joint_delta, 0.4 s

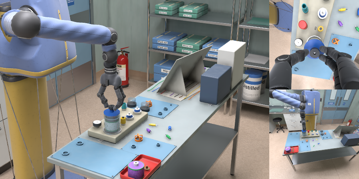R joints 108 42 -115 119 -73 6 156, 665 -215 148, 0 0 -100, 99 14 0, 33, tips 0 -28 177, 15 27 178, -15 27 178. Torso joints 794. Base. Camera 1766 -1876 1052, -46 80 -38, 87 50 0

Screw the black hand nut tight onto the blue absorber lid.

R518495473500520507059503t500499500i500501500m500501500 B500500500
